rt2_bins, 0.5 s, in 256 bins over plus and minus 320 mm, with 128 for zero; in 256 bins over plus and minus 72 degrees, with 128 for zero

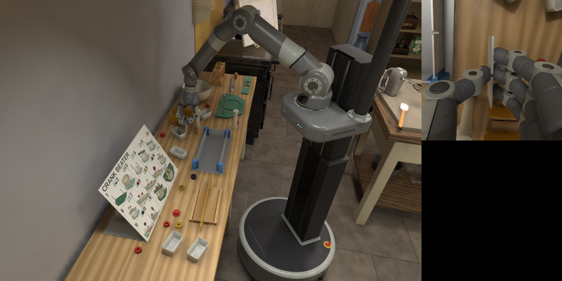R 513 -418 126, 17 11 -98, 91 -41 11, 0, tips 0 -12 175, 30 8 178, 0 9 178, -30 9 178. Base. Camera 847 910 1036, -27 -75 -61, -94 33 1

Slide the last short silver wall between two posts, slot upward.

0 140 177 128 127 128 205 255 128 128 128 128 128 128 128 128 128 128 128 128 128 128 128
